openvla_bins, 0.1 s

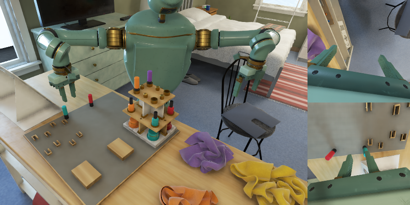R -366 -25 871, -6 81 59, -56 46 -68, 33. L 408 -53 898, -5 81 58, 88 -24 41, 110. Camera 634, 5 -81 -58

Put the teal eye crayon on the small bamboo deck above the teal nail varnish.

121 132 131 127 128 127 78 128 128 128 128 128 128 255
